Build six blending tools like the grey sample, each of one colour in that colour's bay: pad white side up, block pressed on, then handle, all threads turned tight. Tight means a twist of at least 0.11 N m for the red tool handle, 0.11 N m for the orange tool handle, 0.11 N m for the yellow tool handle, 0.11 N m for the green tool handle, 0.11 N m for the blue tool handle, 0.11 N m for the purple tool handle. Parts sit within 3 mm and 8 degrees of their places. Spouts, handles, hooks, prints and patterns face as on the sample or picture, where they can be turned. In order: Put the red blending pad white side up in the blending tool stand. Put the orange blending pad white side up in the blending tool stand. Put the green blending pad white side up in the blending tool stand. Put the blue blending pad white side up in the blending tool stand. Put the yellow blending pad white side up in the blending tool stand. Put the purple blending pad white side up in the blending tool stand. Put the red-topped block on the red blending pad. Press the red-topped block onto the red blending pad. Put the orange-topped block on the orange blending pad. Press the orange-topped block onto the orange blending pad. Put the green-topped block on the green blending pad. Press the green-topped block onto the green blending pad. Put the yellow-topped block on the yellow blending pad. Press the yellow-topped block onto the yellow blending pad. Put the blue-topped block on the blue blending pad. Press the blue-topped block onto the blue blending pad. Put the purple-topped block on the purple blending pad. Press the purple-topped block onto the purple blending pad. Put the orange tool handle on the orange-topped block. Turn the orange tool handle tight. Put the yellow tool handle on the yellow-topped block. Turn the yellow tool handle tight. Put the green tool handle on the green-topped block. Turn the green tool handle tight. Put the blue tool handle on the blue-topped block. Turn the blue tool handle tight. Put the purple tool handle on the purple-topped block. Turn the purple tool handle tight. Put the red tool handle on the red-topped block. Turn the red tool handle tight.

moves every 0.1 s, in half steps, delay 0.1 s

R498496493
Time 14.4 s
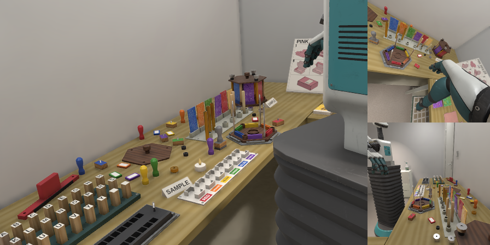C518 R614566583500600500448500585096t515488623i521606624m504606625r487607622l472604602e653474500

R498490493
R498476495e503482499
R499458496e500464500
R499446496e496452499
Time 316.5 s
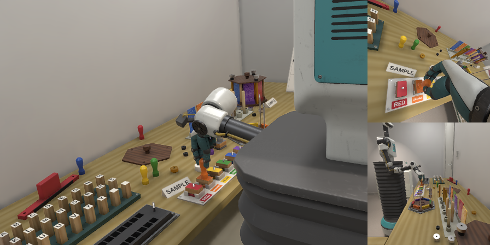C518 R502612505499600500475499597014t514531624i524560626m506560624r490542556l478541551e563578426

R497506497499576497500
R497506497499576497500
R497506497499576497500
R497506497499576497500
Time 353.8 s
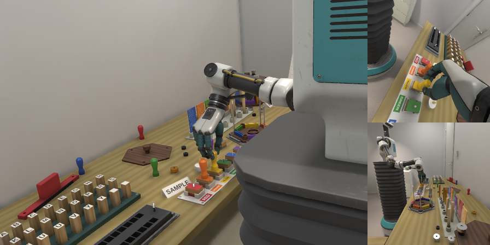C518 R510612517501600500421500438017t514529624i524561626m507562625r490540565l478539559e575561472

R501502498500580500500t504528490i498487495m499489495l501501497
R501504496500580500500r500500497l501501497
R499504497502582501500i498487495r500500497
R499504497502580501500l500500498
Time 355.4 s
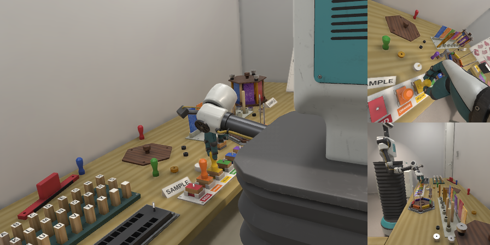C518 R510612517498600500508500600014t513531624i525560625m507561624r490543556l478542551e566577436

R499506496499580497500
R499508497499580497500
R499506497499580497500
R499506496499582497500
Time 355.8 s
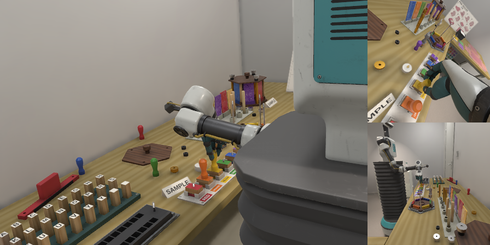C518 R510612517498600501561500579014t513531624i525560625m507561624r490543556l478542551e552573440

R499506497497580497500
R499506497497580497500
R499504497499580497500t507526490i496487495
R499504496499578497500
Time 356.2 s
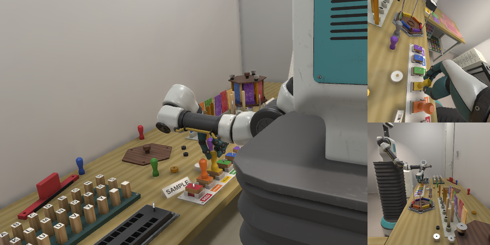C518 R510612517499600501594500533014t513531624i525560625m507561624r490543556l478542551e541564449

R499504496498554499500
R499504496498524499500
hold
hold
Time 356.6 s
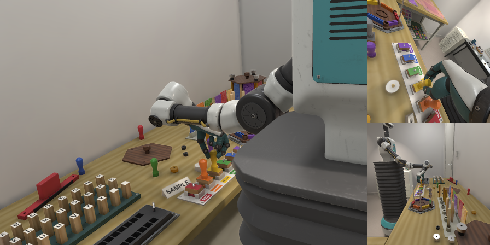C518 R510612517500600501600500508014t514531624i524560625m507561624r490543555l478542551e537560453

R499500496498500499500t506522492i498488496m499491496
R499498496498494499500t502509498i499495499m500496499
R499498496498456499500t499499500i500501500m500501500
R499498496498414499500t499497500i500502500m500503500
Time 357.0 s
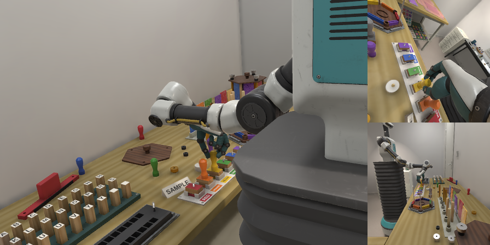C518 R510612517499600501599501513016t514531624i524561626m506561625r490543555l478542551e537560453

R502498494500392500500t499496500i500504500m500505500
R502496494501386498500t500492500i500508500m500509501r500499504l501499503
R501496496501384498500t501494500i500508500m500506501l500499503
R501496498503384499500t501497500i500505500r500498507l501498506
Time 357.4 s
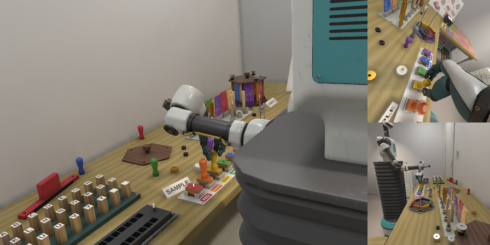C518 R510612517500600499562501578029t514524624i524568626m506569625r490542558l478541552e549571442

R501496498502388501500t501500500i500501500r500499504l500499504
R499496497500386500500l500500503
R499496497500386500500r500500502l500500502
R501496498502386501500
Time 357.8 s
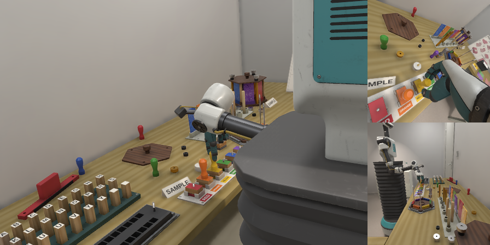C518 R510612517500600499485501599032t515523624i524570626m506570625r490541562l478540557e568577437

R501496498501390503500r500500502
R499496497499394502500r500500502l501500501
R498496499500396500500
R498496499500398500500
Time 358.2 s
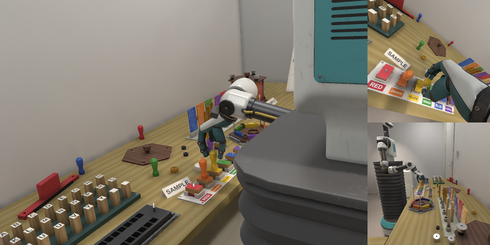C518 R510612516500600500415500552032t515523624i524570626m506570625r490540565l479540559e590573451

R498496499498396499500r500500501l500499501
R500496500497396501500
R500496500497396501500
R500496500498394499500
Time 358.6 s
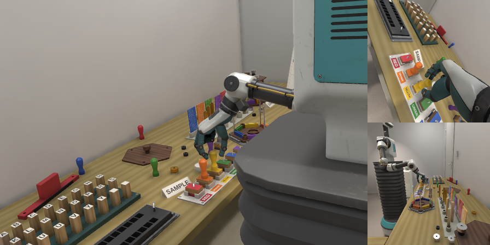C518 R511612517501600500402501481032t515523624i524570626m506570625r490540566l478539560e588564466

R498494499498392499500
R498494499497390501500
R499494497498388499500
R499494496500390500500
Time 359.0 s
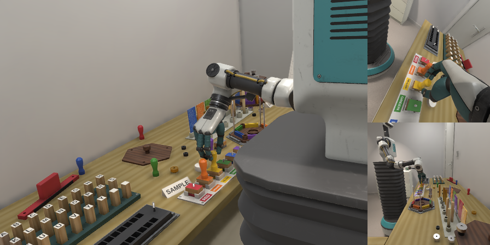C518 R510612517500600501445500417032t515523624i524570626m506570625r490540566l478539560e565557474

R498492493498404499500
R500492494499442497500
R502492494499478497500
hold
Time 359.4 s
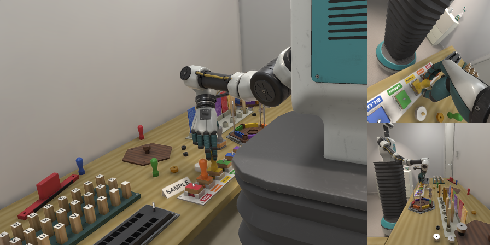C518 R510611517499600500487500401032t515523624i524570626m506570625r490540566l478539560e549550475

hold
hold
Rt500501500i500498500m500498500
Rt500505500i500494500m500495500
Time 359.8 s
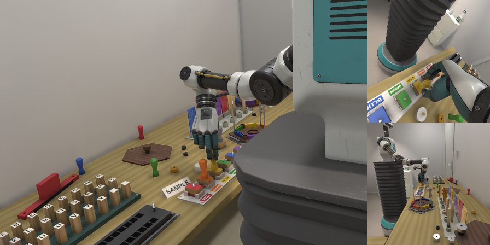C518 R510611517500600500487500401031t515523624i524570626m506570626r490540566l478539560e549550475

R501496496500502500500m500495500
R501496496500504500500t500505500i500494500m500494500
R501496496501506498500t500504500i500494500m500494500
R501498498503524499500t500504500i500494500m500494500
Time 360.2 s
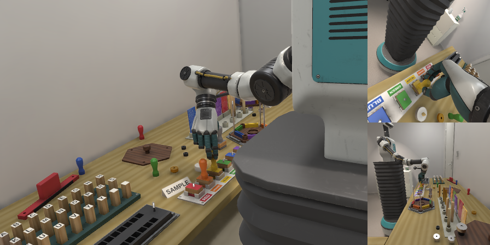C518 R510611517500600500484500401019t515529624i524563626m506563626r490540566l478539560e549550475

R501498498502552501500t500499500i500493500m500494500
R503500497500572500500t501507498i499497498m500497498r500500499
R503502497499580502500t502517495i498493497m499494496r500500497l501501498
R501502498499582502500t504527491i497491496m499491495
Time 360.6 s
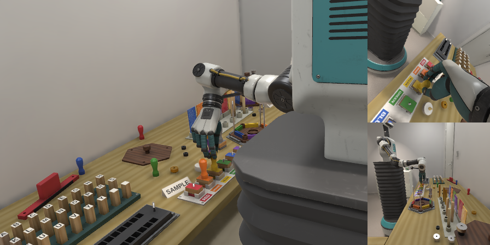C518 R510611517501600500443501418016t514529624i524559625m506561625r490540565l478539559e565557474

R501500496500582500500t504526491i498489496m499489495r500500497l501501497
R501502496500582500500i498488496m500488495r500500497
R501502496500582500500i498487495l501500498
R501504496500580500500t505524491r500500497l500500498
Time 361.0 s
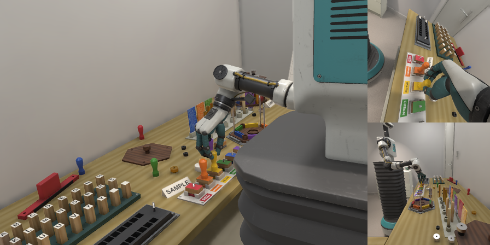C518 R510612517501600500410501456014t513531624i524560625m506561625r490540562l479540556e579562471

R501504496502580501500l500500498
R501504496502580501500
R501504496500582500500r500501497l500501498
R501506496500580500500
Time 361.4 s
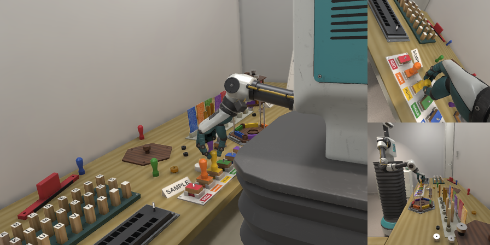C518 R510612517500600500402500520014t514531624i525560625m506561625r490540559l478540554e592568460

R499506497500580500500
R499506496500582500500r500501498l500501498
R501506496501582498500
R501506498501580498500
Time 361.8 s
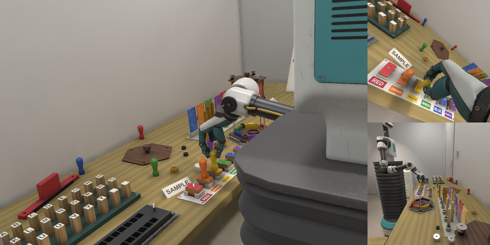C518 R510612517499600500429499570014t514531624i525560625m506561625r490542556l478542551e587575447

R499506497499582497500t506524491r500502499
R499506496499582497500
R499508496501582498500
R499508496501582498500
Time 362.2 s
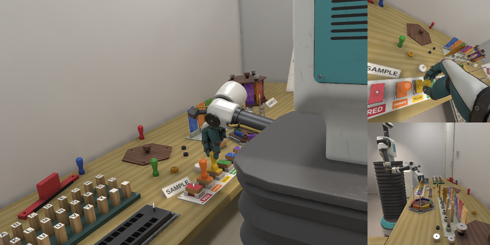C518 R510612517499600500479500598014t515531624i525560625m506561625r490543555l478542551e573578438

R499506496499582497500
R499506497499580497500
R499508497499580497500
R499508496499582497500
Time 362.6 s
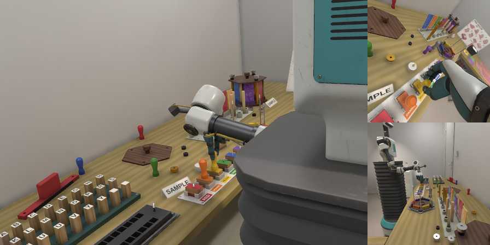C518 R510612517499600500535500594014t515531624i525560625m506561625r490543555l478542551e559575437

R499506496499582497500
R499506496498580499500
R499506497498580499500
R499506497498580499500
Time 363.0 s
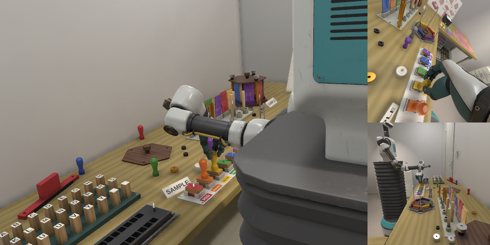C518 R510612517499600501581501559014t515531624i525560625m506561625r490543555l478542551e546569444

R499504496499582497500
R499504496499580497500
R499504496498554499500
R499504496498524499500
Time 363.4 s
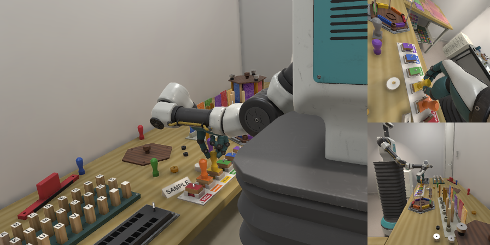C518 R510612517500600501599500511014t515531624i525560625m506561625r490543555l478542551e537560453

hold
hold
R501500496498502499500t505521493i497489496m499490496
R501496496498496499500t502509498i499495499m500496499
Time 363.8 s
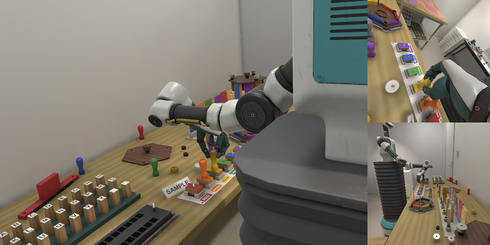C518 R510612517500600501600500509014t515531624i525560625m506561625r490543555l478542551e537559453

R499496497500456500500t500499500i500501500m500501500
R499498496500414500500t499497500i500502500m500503500
R502498494500392500500t499496500i500504500m500505500
R502498494500386500500t499492500i500509500m500509500r500498504l500499503
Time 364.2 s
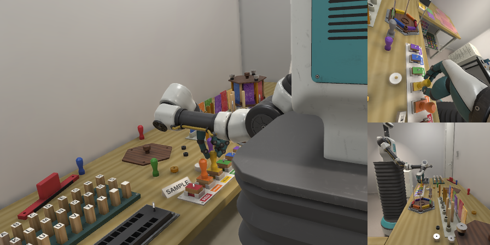C518 R510612517500600500584500555020t515528624i525563626m506564625r490543555l478542551e545568445

R501496498502384501500t500494500i499509500
R501496498502386501500t500497500i499505500m500504500r500498507l501498506
R501496498502388501500r500500504l501500503
R499496497500388500500r500500504l500500503
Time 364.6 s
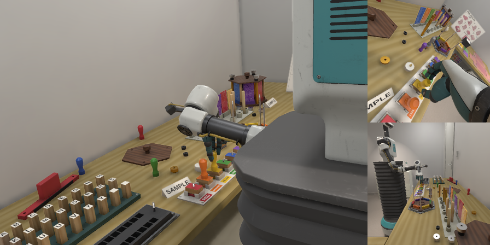C518 R510612517500600500516500599033t515523624i524571626m506571625r490541562l478540556e563577436

R499494497500386500500l500500502
R498494499501386503500r500500502
R500496500499390502500
R501496498499394502500r500499501l500500501
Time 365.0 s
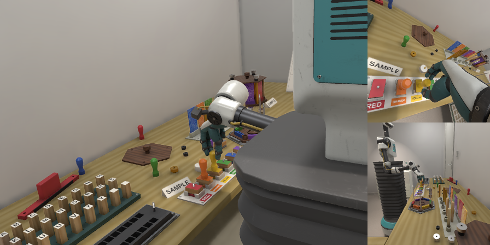C518 R510611517501600500440500580033t515523624i524571626m506570625r490541564l478540558e583576444

R499496497499396502500r500499501
R499496497497398501500
R498496499497398501500r500500501l501499501
R498496499497396501500
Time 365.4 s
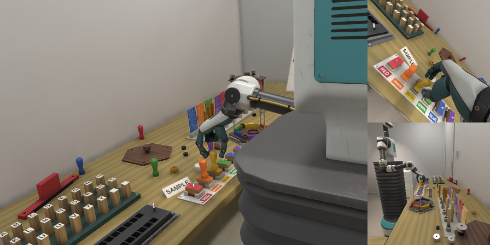C518 R511612516501600500402501518033t515523624i524571626m506570625r490540565l478540559e592568460

R498496499497396501500
R498494499497394501500
R498494499497390501500
R498494499500388500500
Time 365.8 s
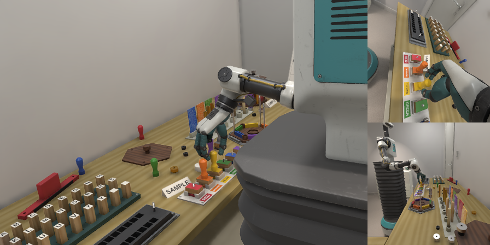C518 R510612517500600500416500445033t515523624i524571626m506570625r490540566l479539560e578562471

R499494497500388500500
R499494496499392497500
R499492496499404497500
R500490494498440499500
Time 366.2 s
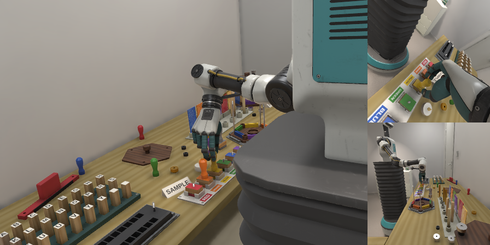C518 R510612517499600501477501403033t515523624i524571626m506570625r490540566l479539560e553552475

R502492494499478497500
hold
hold
hold
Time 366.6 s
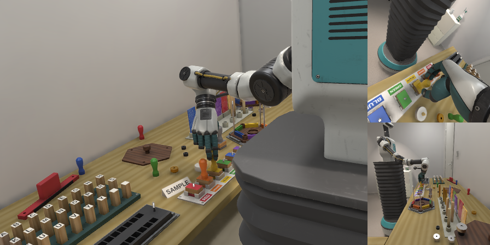C518 R510611517500600500487500401033t515523624i524571626m506570625r490540566l479539560e549550475

R499496496500500500500t500501500i500498500m500499500
Rt500505500i500494500m500495500
R501496496500502500500
R501494496500504500500t500504500i500494500m500495500
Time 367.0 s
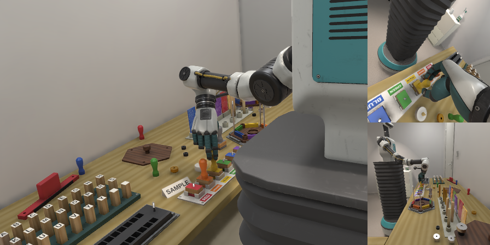C518 R510611517500600500487500401027t515525624i524567626m506568625r490540566l479539560e549550475

R501494496500506500500t500504500i500494500m500495500
R501496498500524500500t500504500i500494500m500495500
R501498498500554500500t500504500i500494500m500495500
R503500497500574500500t500499500i500499499m500495500
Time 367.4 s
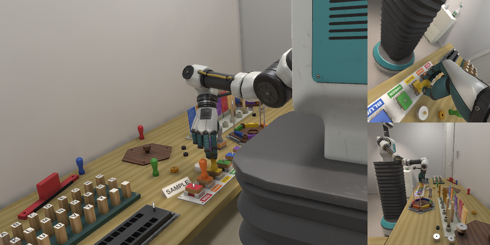C518 R510611517500600500467500406017t514529625i524560626m506562626r490540566l479539560e555553475

R503500497500580500500t502508498i499495498m500496498r500500499l500500499
R501502496500584500500t503519494i498491496m500493496r500500497l500500497
R501502496500584500500t504528490i497488496m499490495
R501502496502582501500m499489495r500500497l501500497
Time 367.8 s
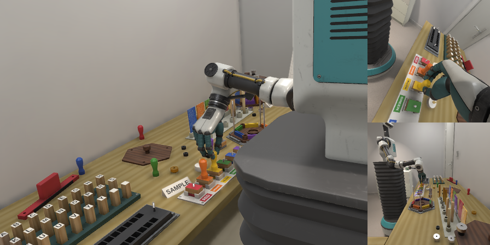C518 R510611517501600500420501440014t514530624i524559625m506561625r491540564l479539557e576561472

R501502498502582501500t505525491i498487496r500500497l501501497
R501504498499582502500i498486495
R501504498499584502500r499500497l500500498
R501504496500582500500r499500497l500500498
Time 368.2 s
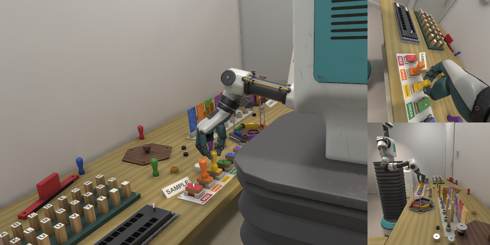C518 R510611517500600499400500495014t514531624i524559626m506561625r490540560l479540554e590565465

R501506496501582498500
R501506498501582498500r500501498l500501498
R501506498503582499500
R501506498503582499500
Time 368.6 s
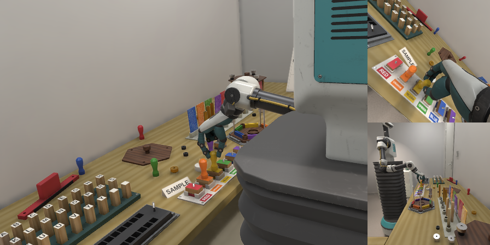C518 R510612517499600499414500551014t514531624i524559626m506561625r490541558l479540552e590572452

R501506498501582498500r500501499l500501499
R501508498499580497500
R501508496499578497500
R501508496501576498500r500501499
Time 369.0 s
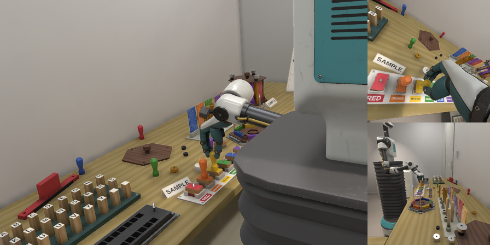C518 R510612517499600499455500589014t514531624i524559626m506561625r490542557l478541551e579577441

R501508496501574496500
R501506496499576496500
R501506496499576497500
R499508496499574497500
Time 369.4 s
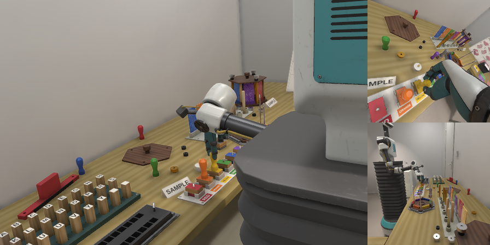C518 R510612517499600500507500600014t514531624i524559626m506561625r490542556l478541551e566577436

R499506496499574497500
R499506496499576497500
R499506496499576497500
R499506496499574497500
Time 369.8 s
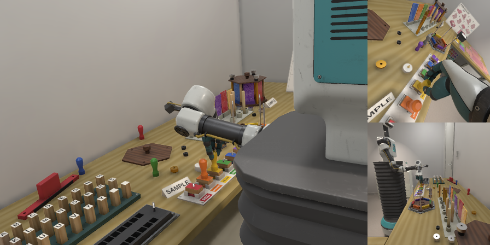C518 R510612517499600501552500586014t514531624i524559626m506561625r490542556l478541551e556575438

R499506496497574497500t506524491
R499506496496576499500
R499506496498574499500
R499504496498576499500
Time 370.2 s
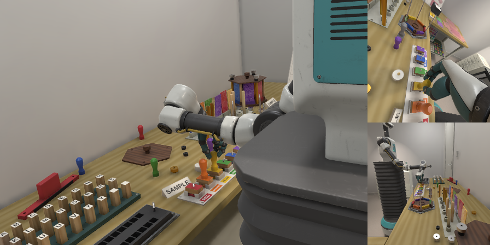C518 R510612517499600501591500541014t514531624i524559626m506561625r490542556l478541551e542566447

R499504496498570499500
R499504496498544499500
hold
R499504496498502499500
